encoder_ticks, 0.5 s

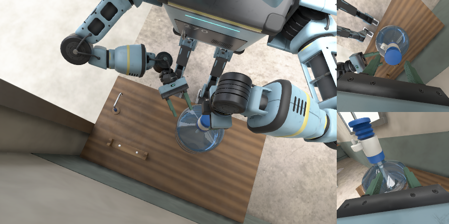R joints 97 33 -123 137 -34 -68 -78, 379 1 297, 70 67 -25, 69 -73 -2, 58. L joints 120 30 -77 116 -79 102 -162, 405 97 452, 1 1 -100, 94 35 1, 66. Torso joints 422. Base. Camera 578 15 1053, -22 -8 -97, -34 94 0
3156,2423,644,3601,1665,1275,1166,58,3419,2390,1170,3365,1145,3212,200,66,422,0,0,2048

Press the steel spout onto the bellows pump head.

3129,2549,618,3610,1766,1243,1196,58,3445,2395,1142,3365,1159,3187,654,66,422,0,0,2048
